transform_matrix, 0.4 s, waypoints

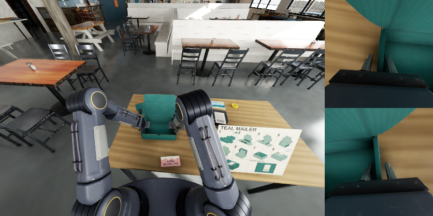R 532 -98 26, 43 -2 -90, -5 -100 0, 36. L 544 144 26, 46 -2 -89, -4 -100 1, 36. Base. Head 0 46. Camera 55 1 744, 69 0 -72, 0 -100 0
right matrix: 0.902 -0.055 0.428 0.532 -0.050 -0.998 -0.022 -0.098 0.429 -0.002 -0.903 0.026; gripper: 0.036
left matrix: 0.889 -0.037 0.457 0.544 -0.030 -0.999 -0.022 0.144 0.458 0.005 -0.889 0.026; gripper: 0.036
base: 0.000 0.000 0.000
head: 0.002 0.801

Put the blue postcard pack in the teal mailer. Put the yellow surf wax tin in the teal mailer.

right matrix: 0.902 -0.055 0.428 0.495 -0.049 -0.999 -0.024 -0.100 0.428 0.001 -0.904 0.130
left matrix: 0.888 -0.037 0.458 0.502 -0.030 -0.999 -0.022 0.145 0.458 0.006 -0.889 0.131
head: 0.003 0.801
